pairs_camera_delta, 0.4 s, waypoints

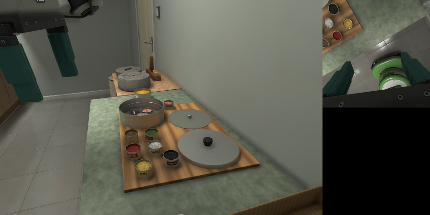R -172 -44 300, 9 88 47, -8 47 -88, 94. Base. Camera 429, -2 -91 -41

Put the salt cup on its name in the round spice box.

position x=+0 y=+0 z=+0 | base forward=+17 left=+110 turn_left=-0.1
